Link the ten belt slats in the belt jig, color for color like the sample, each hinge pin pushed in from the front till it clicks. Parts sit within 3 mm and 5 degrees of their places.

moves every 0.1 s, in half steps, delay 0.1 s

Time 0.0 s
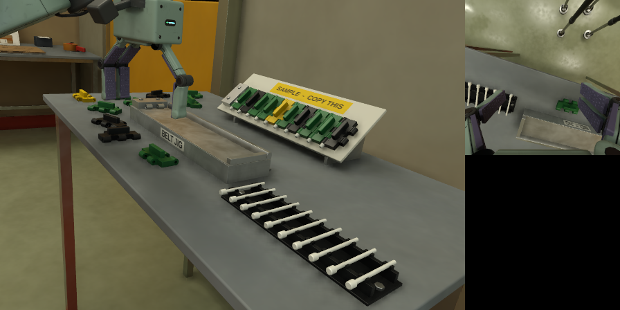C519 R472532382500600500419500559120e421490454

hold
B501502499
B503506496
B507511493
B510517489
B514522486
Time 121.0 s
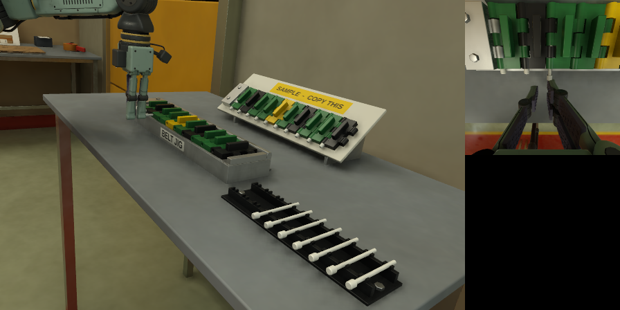C519 R449554463499600500559500419016e361507478

R516500512
hold
hold
R496498496
R488496481
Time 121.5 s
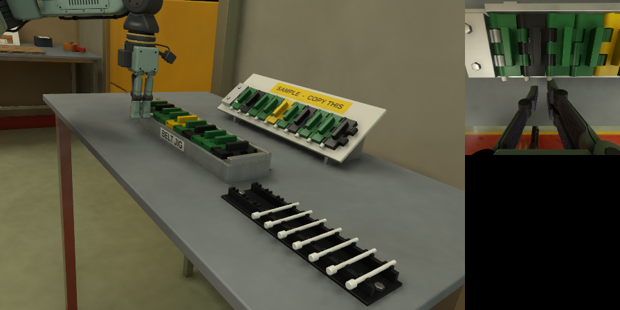C519 R450554464499600500559500419016e362506478

R495496459
R513496440
R537496427
R553498418
R557498414
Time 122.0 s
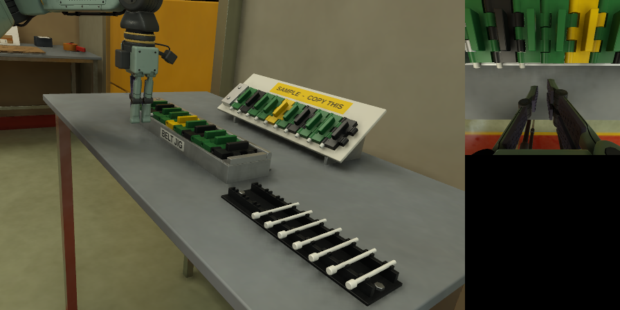C519 R456553447500600500559500419016e372501479

R558498415e598478501
R558498415
R560498414e601482490
R561498413e611506492
R560498414e608510486
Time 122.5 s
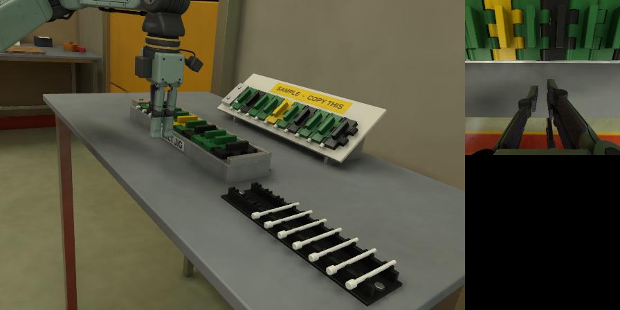C519 R472552423499600500559501419016e401497478

R558498415e604496472
R558498415e597486461
R560498417e600506462
R560498414e604522458
R560500414e595512450
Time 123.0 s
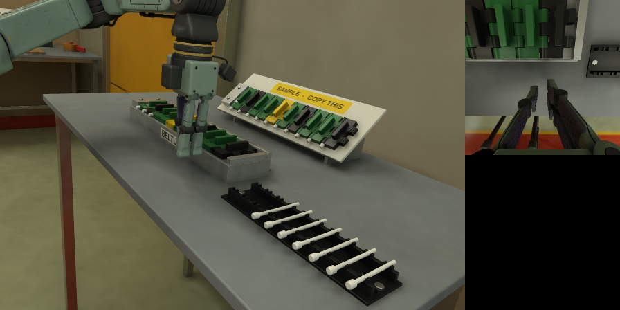C519 R488552399499600500559501419016e430497468

R558498415e583496439
R557496417e576492435
R560498417e570494432
R558498418e566498427
R558498418500498497500
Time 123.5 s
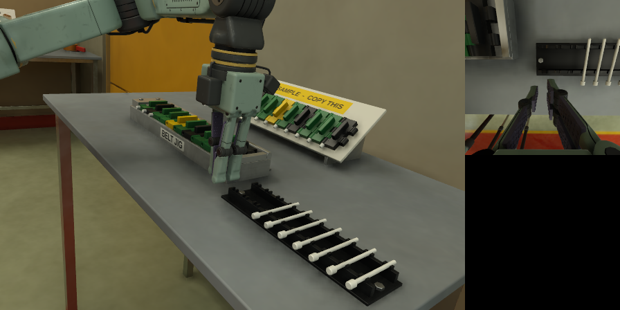C519 R503551378499600500559501419016e448496453

R551502431
R538508444
R524516467
R511520488
hold
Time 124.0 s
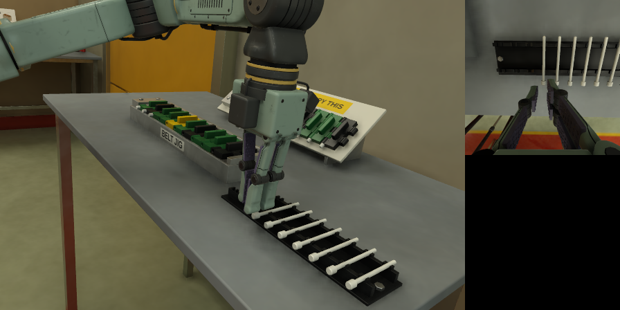C519 R514554363500600501560501420016e461498436

R501504501
hold
hold
R499510501
R499520501500502500500
R500522500
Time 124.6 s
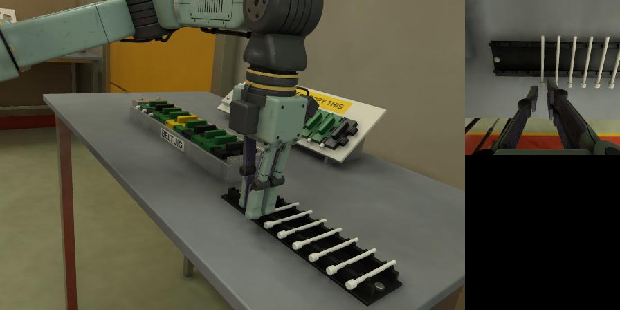C519 R513556363500600500559500420016e461499437

R501516499
R500510500
hold
hold
R500500500500500500484
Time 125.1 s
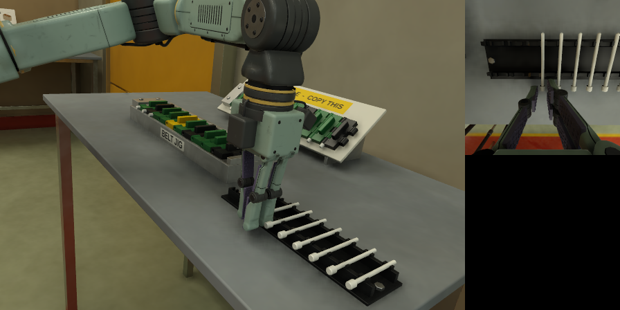C519 R514559363500600500559500419016e461500437

hold
hold
hold
hold
hold
